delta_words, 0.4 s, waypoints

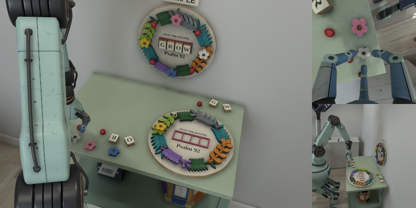R -262 773 701, 0 100 0, -93 0 -38, 44, tips 0 -30 147, 26 15 147, -26 15 146. Base. Camera 812, 3 67 74, 100 -4 0

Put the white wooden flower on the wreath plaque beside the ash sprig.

R down 25 away 1 tipaway 0 open 1t500500500i500500500m500500500 B500500500
